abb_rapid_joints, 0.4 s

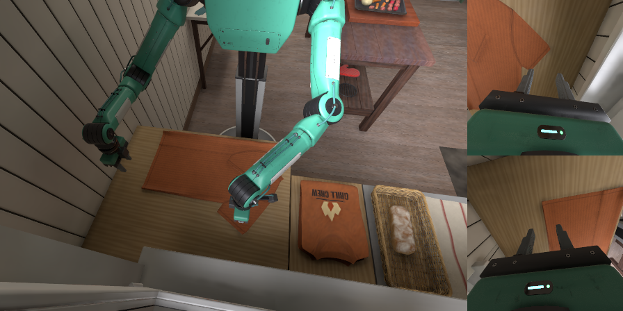R joints 28 35 -14 83 39 -105 97, 608 -440 1055, -1 1 -100, -100 0 1, 45. L joints 64 7 -69 49 60 -85 -51, 736 61 1055, 0 -1 -100, 100 0 0, 48. Torso joints 911. Base. Camera 980 77 1871, -50 -9 -86, -16 99 -1
T_ROB_R: MoveAbsJ [28.2,34.8,-13.6,83.2,38.7,-104.7,97.3], vmax, fine, tool0;
T_ROB_R: g_MoveTo 45.5;
T_ROB_L: MoveAbsJ [64.3,7.1,-69.1,49.5,59.7,-85.3,-51.0], vmax, fine, tool0;
T_ROB_L: g_MoveTo 47.5;
Set_torso [910.6];
Set_base [0.0,0.0,0.0];

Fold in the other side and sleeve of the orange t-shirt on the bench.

T_ROB_R: MoveAbsJ [28.2,34.8,-13.5,83.4,38.7,-104.8,97.4], vmax, fine, tool0;
T_ROB_L: MoveAbsJ [64.4,7.1,-69.4,49.4,59.9,-85.0,-51.0], vmax, fine, tool0;
Set_torso [866.9];
